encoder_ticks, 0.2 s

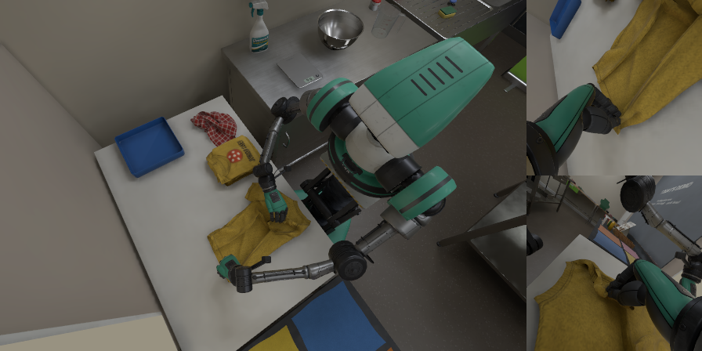R joints 7 43 -30 121 83 -52 -53, 333 -27 869, 6 41 -91, 13 90 41, 0, tips 14 45 124, 22 50 126, 2 50 126, -12 47 122, -28 49 110. L joints 65 7 -50 46 62 -74 -66, 613 50 855, 13 23 -96, -4 97 23, 0, tips 12 -39 125, 19 -52 126, 4 -47 125, -13 -47 122, -28 -49 109. Torso joints 290. Base. Camera 613 160 1916, -28 -34 -90, -83 55 5
2127,2540,1704,3429,2994,1459,1444,0,14,45,124,22,50,126,2,50,126,-12,47,122,-28,49,110,2782,2133,1484,2575,2758,1204,1294,0,12,-39,125,19,-52,126,4,-47,125,-13,-47,122,-28,-49,109,290,0,0,2048

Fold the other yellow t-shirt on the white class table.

2119,2546,1711,3423,3009,1460,1427,0,19,77,107,19,32,117,5,40,120,-12,47,122,-28,49,110,2780,2133,1484,2574,2757,1206,1293,0,18,-62,115,19,-37,120,5,-43,122,-13,-47,122,-28,-49,109,290,0,0,2048
